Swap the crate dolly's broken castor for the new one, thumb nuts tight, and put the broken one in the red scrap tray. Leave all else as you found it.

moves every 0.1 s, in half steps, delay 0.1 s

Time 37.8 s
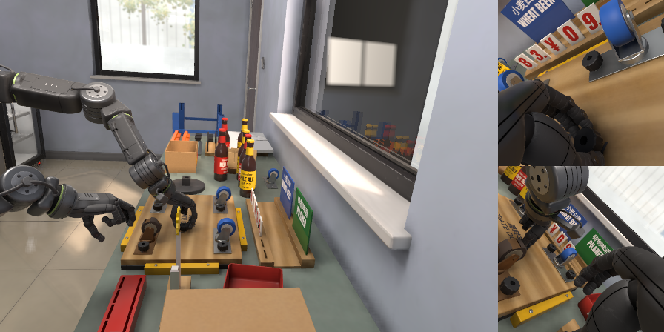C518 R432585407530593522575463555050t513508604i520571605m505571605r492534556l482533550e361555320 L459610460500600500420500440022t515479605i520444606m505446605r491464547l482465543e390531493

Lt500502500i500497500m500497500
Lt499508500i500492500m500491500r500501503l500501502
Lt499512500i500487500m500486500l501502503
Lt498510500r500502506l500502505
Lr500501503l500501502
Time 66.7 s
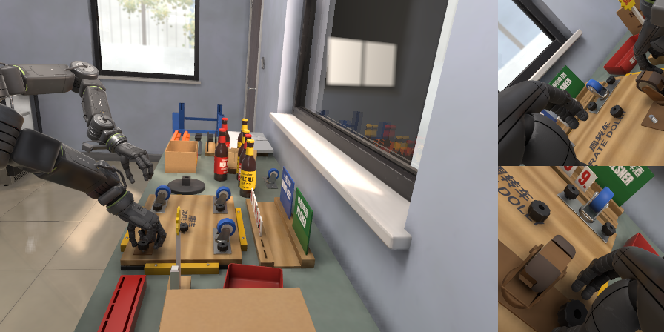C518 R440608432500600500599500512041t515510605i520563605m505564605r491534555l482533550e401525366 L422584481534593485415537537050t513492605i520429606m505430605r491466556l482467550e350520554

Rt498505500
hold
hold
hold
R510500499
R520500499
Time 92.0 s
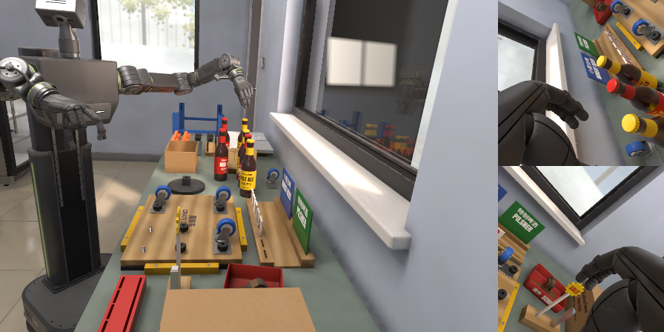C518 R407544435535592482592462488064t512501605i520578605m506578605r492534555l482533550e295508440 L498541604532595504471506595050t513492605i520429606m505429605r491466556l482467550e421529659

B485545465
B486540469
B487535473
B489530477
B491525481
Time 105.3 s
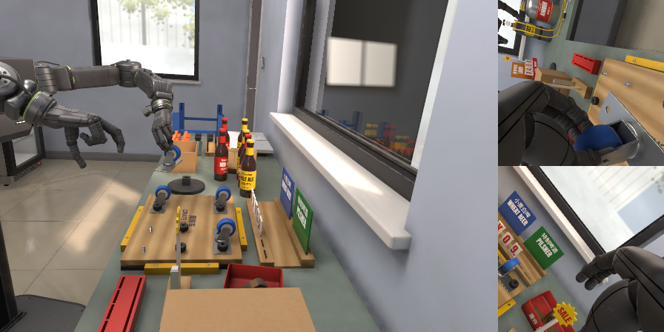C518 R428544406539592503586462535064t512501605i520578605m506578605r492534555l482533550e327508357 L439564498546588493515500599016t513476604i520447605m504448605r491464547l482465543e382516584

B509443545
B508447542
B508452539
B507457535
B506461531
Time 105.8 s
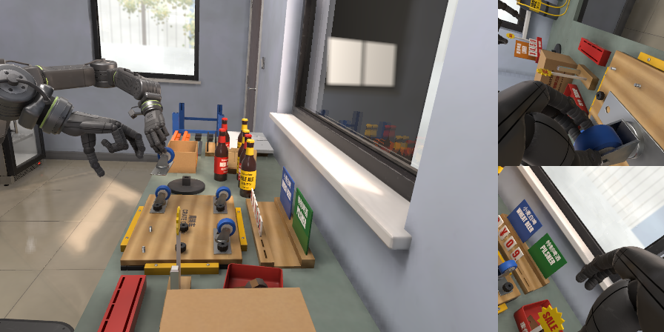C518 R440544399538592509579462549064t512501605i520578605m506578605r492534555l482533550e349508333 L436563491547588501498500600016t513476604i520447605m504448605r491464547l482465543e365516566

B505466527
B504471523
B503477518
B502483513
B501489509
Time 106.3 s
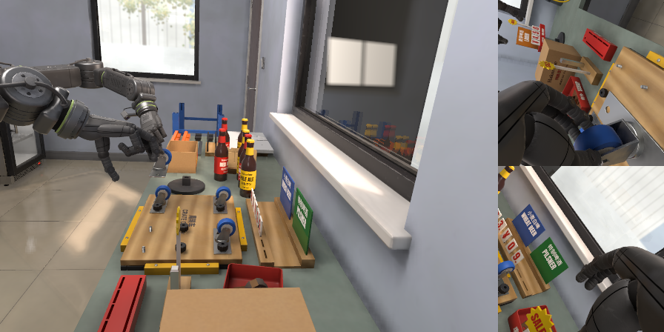C518 R448544395537592513574462556064t512501605i520578605m506578605r492534555l482533550e364508321 L435564487546588505489500599016t513476604i520447605m504448605r491464547l482465543e357516555

hold
hold
Lt500472488i498514494
hold
hold
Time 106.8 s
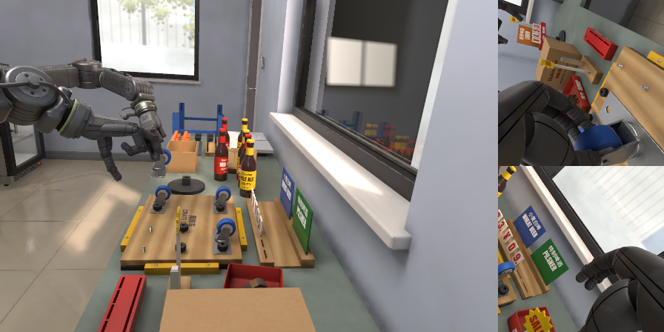C518 R448544396537592513573462557064t512501605i520578605m506578605r492534555l482533550e366508319 L435564488546588506488500599016t512476604i520448605m504448605r491464547l482465543e355516553

hold
hold
Lt504472489i497512496
hold
hold
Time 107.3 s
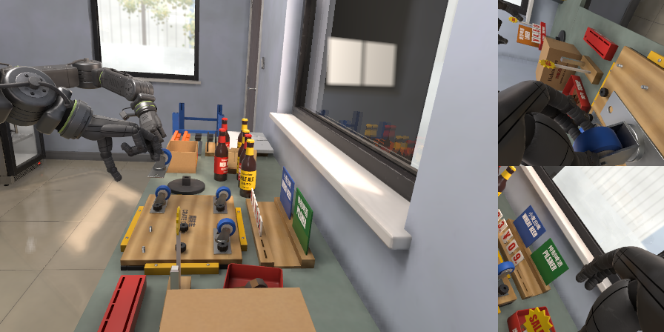C518 R448544396537592513573462557064t512501605i520578605m506578605r492534555l482533550e366508319 L435564487546588506488500599016t511477604i520448605m504448605r491464547l482465543e355516553

R481538509502500502500t500501500i500499500m500498500 L499518454
R463576518504498504500t500504500i500496500m500495500 L502540408498498500500
R448608525508498505500 L504558369
R444618528508498505500t500504500i500496500m500495500 L505562355e587504424
R440622530508498505500t500504500i500496500 L504564349496500498500e589510414
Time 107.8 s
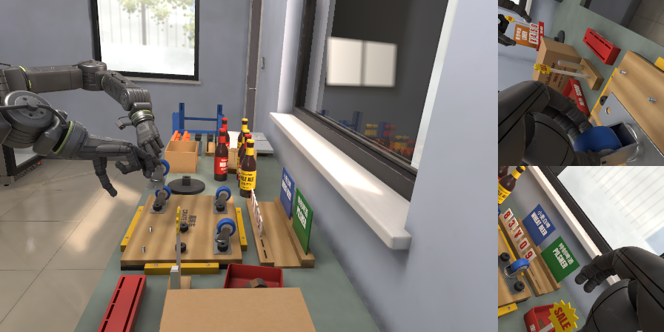C518 R443556398535592515574463556057t513504605i520574605m506573605r492534555l482533550e366512319 L436570474546589506487500599016t511477604i519448605m504448605r491464547l482465543e362517548

R438622530508498505500t500506500m500497500 L502566352496500498500
R438622532508498507500t500501500m500499500 L501572366
R442616530508496507500t500506500i500497500m500496500 L499578384496500498500
R457584523t500499500i500499500m499500500 L499580422
R473546514504498502500m500501500 L497576458
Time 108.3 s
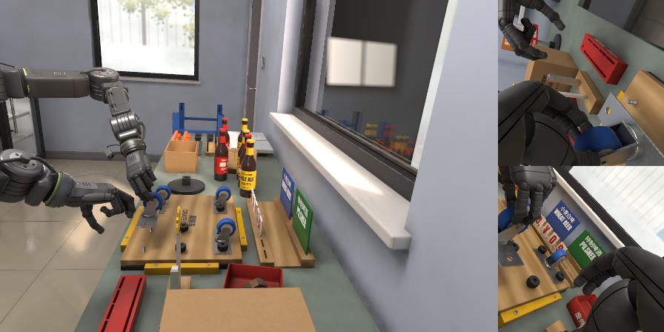C518 R432580404531593521575463555047t513510605i520570605m506569605r492534555l482533550e367524318 L437585447546589504487502599016t511477604i519448605m504448605r491464547l482465543e378522531

R486516507i500501500 L495552484
L496528496
hold
hold
hold
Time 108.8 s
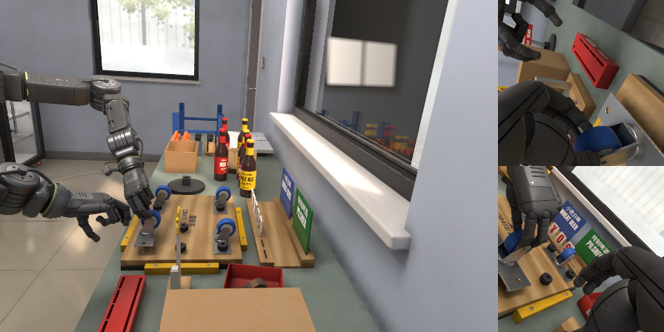C518 R430584405530593522575462555050t513508605i520570605m506571605r492534555l482533550e367528319 L437593444546588504487503599016t511477604i519448605m504448605r491464547l482465543e381529526

hold
hold
hold
R498498502 L496498502
R498498504 L496498504
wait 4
L498498500502502504500
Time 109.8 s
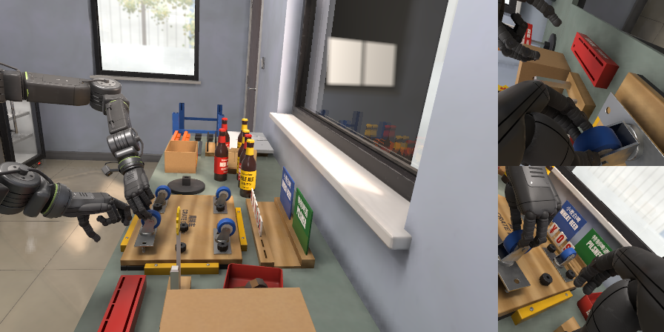C518 R430584406530593522575462555050t513508605i520570605m506571605r492534555l482533550e368528319 L437594444546588504487503599016t511477604i519448605m504448605r491464547l482465543e381530526

L498500498504506506500
L498506498
L498510500
L498512500e504498494
Re506492504 L496514500
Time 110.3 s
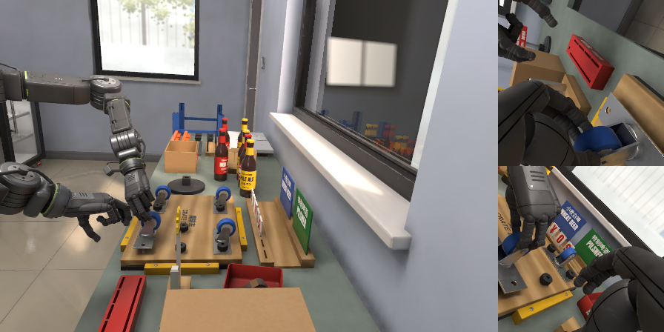C518 R430584406530593522575462555050t513508605i520570605m506571605r492534555l482533550e368528319 L437595444544590504490500599016t511477604i519448605m504448605r491464547l482465543e382528525

L496516502
L496516502
L498514502
L498512500
hold
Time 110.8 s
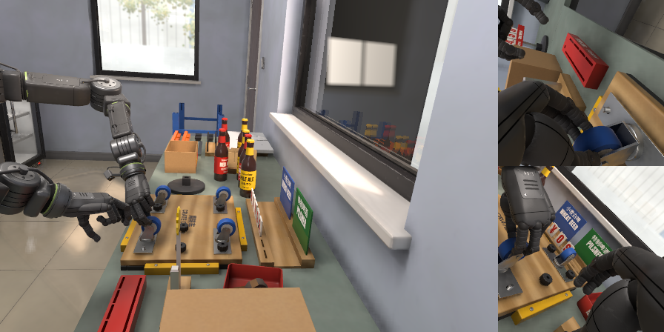C518 R430584406530593522575462555050t513508605i520570605m506571605r492534555l482533550e368527319 L437598444544590504490500599016t511477604i519448605m504448605r491464547l482465543e382529524

hold
hold
hold
Lt502485496i499507498m501508496
Lt499500500i500501500m500501500
Lt500501500i500499500m500499500
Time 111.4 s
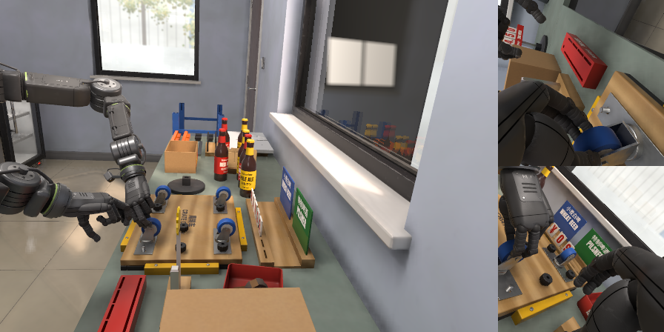C518 R430584406530593522575462555050t513508605i520570605m506571605r492534555l482533550e368527319 L437599444544590504490500599017t512477605i519447605m505448605r491464547l482465543e382530524

Lt500501500i500498500m499498500
Lt500501500i500497500m499498500
Lt500502500i500497500m500497500
Lt500507499i500492500m500492500r500502502l500500502
Lt501511499i500487500m501487500r500502503l500501503
Lt501511500i501487500m501487500r500501506l500502505
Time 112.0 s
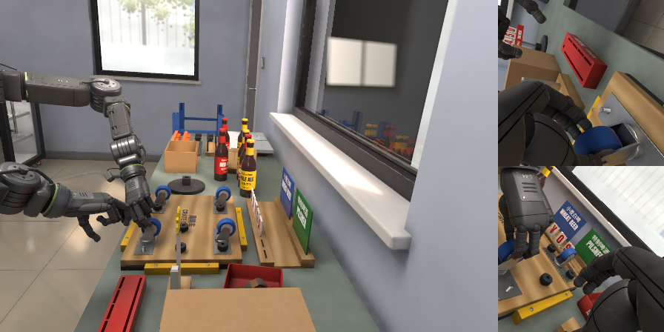C518 R430584406530593522575462555050t513508605i520570605m506571605r492534555l482533550e368527319 L437599444544590504490500599026t511481605i519443605m504443605r491464547l482465543e382530524

Lm501491500r500501505
Ll500500503
Lr500501502l501500501
Lr500500502l501500501
Ll501500501
L496490502l500500501
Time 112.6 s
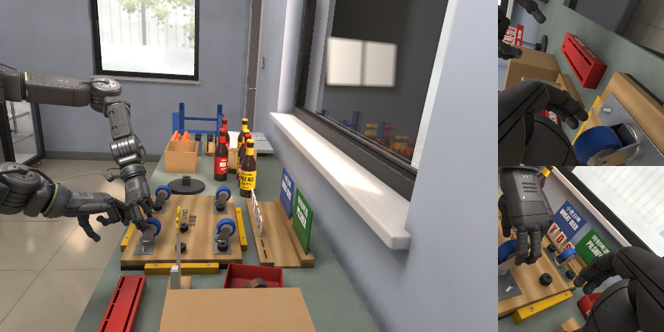C518 R430584406530593522575462555050t513508605i520570605m506571605r492534555l482533550e368527319 L437599444544590504490500599050t512492605i520430605m505430605r491467555l482467549e382530524

L496472502l500500501
L498456500498488502500
L500446498498466506500
L506448502497446510500
L514458507495432512500
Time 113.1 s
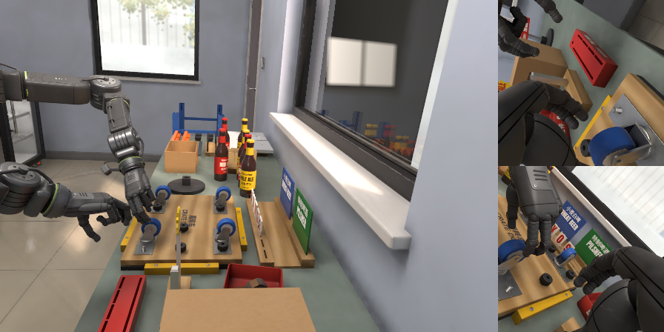C518 R430584406530593522575462555050t513508605i520570605m506571605r492534555l482533550e368527319 L437593444542591508480501598050t512492605i520430605m505430605r491466555l482467550e382528525

L525472516493426512500
L534486524491424513500e507514484
L542496531489422513500e509514479
L544500533489422513500
L544502533489424511500
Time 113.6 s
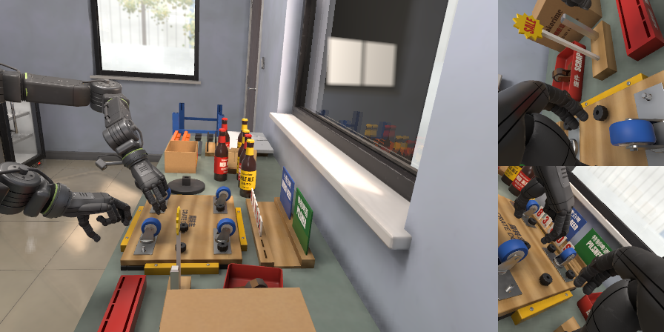C518 R430584406530593522575462555050t513508605i520570605m506571605r492534555l482533550e368527319 L443589448525595520435501576050t512492605i520430605m505430605r491466555l482467550e383530522

L546502535489424509500
L546502535486424507500
L544504537484424505500
L542506535484424505500e512512465
L540508533484424503500
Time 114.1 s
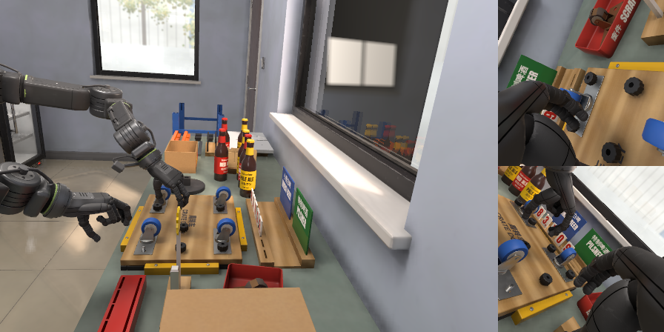C518 R430584406530593522575462555050t513508605i520570605m506571605r492534555l482533550e368527319 L452590455508598519405501532050t512492605i520430605m505430605r491466555l482467550e385534517

L534514528484424503500
L526522524484424499500
L517532519484424497500e511510455
L509542513486424495500e513502449
L505548510486424495500e514490443
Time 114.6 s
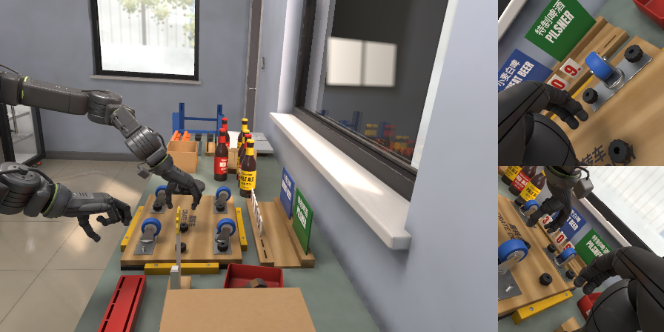C518 R430584406530593522575462555050t513508605i520570605m506571605r492534555l482533550e368527319 L458594459498600509402500479050t512492605i520430605m505430605r491466555l482467550e387537509

L500550506486424493500e514488439
L498542504488438493500e512488445
L498524504492460495500
hold
hold
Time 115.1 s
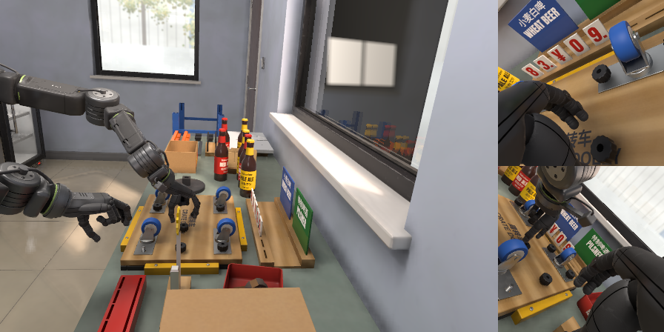C518 R430584406530593522575462555050t513508605i520570605m506571605r492534555l482533550e368527319 L458603460500600500419500441050t512492605i520430605m505430605r491466555l482467550e389535500

L498500502500498500500
hold
hold
hold
L498510502t500495500i500505500m500505500
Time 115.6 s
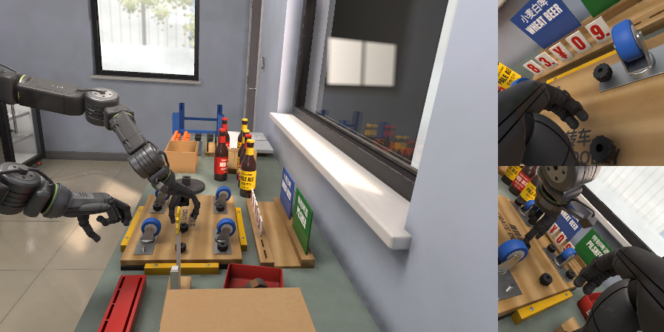C518 R430584406530593522575462555050t513508605i520570605m506571605r492534555l482533550e368527319 L459603460500600500420500440050t512492605i520430605m505430605r491466555l482467550e389535499

L498522502
L498532502i500505500m500505500
L498536502t500496500i500505500m500505500
L496528500t500496500i500505500m500505500
L496518500t500496500i500505500m500505500
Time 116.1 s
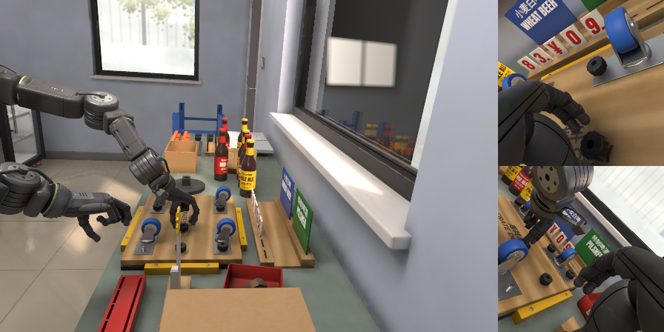C518 R430584406530593522575462555050t513508605i520570605m506571605r492534555l482533550e368527319 L459608460500600500420500440038t512487605i520436605m505436605r491466555l482467550e389538497

Lt500495500i500505500m500505500
Lt500495500i500505500m500505500
L498500502t500495500i500505500m500505500
Lt500495500i500505500m500505500
Lt500495500i500505500m500505500
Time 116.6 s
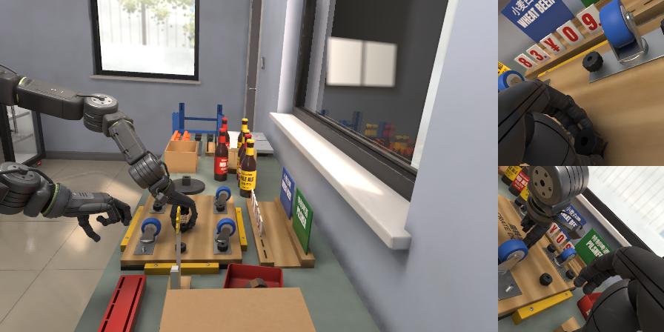C518 R430584406530593522575462555050t513508605i520570605m506571605r492534555l482533550e368527319 L459610460500600500420500440024t513480605i520444605m505444605r491466555l482467550e389539497

L496494500t500499500i500502500m500505500
L490474501500498500500t501492498i499504499m500503499
L480454499500494500500t501483495i499507498m500506497r500500498l500500498e505462514
L456454497500488500500t502476492i498510496m500508495l501500498e507446516
L433470494500482500500t502478493r500500497e507442512
